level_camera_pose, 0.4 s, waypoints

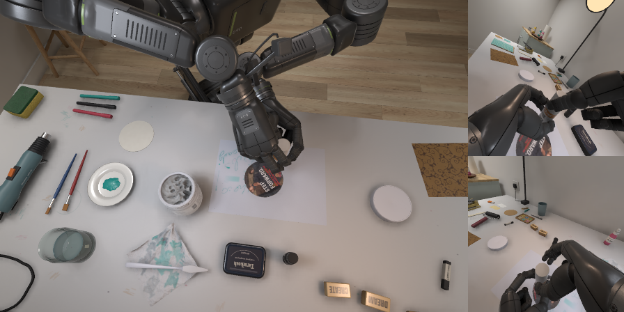R 78 469 223, 47 88 6, 12 0 -99, 46, tips 15 17 124, 23 77 125, 6 77 125, -10 40 66, -22 39 60. L 81 522 226, -18 38 -91, -98 0 20, 22, tips 15 -29 124, 24 -65 125, 6 -66 125, -10 -43 56, -22 -42 51. Camera 1381, -4 91 40, 100 4 0
R519617306547588506512500401046t500500500i500500500m500500500r500500500l500500500 L520630307482538409402500520022t500500500i500500500m500500500r500500500l500500500

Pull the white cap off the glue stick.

R520618306547588506512500401039t500505500i500495500m500495500 L520630307482538409402500520007t503476491i498513496m500513495l501501501
